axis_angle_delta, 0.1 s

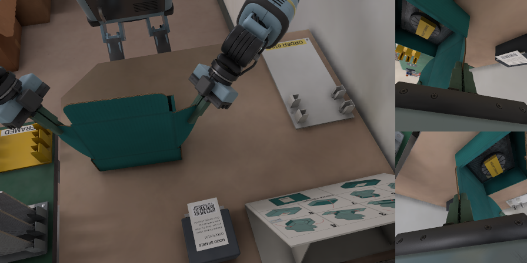R 610 -201 219, 28 43 -86, -85 52 -1, 2. L 629 108 184, 30 -63 -72, 91 42 1, 2. Base. Camera 1015 36 799, -48 11 -87, 23 97 0

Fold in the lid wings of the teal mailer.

right position: -0.3 0.5 0.0; rotation: 0.04 0.03 -1.00 9.5; gripper: 0.0
left position: -0.4 -0.5 -0.1; rotation: 0.01 0.08 1.00 9.0; gripper: 0.0
base: 0.0 0.0 0.0
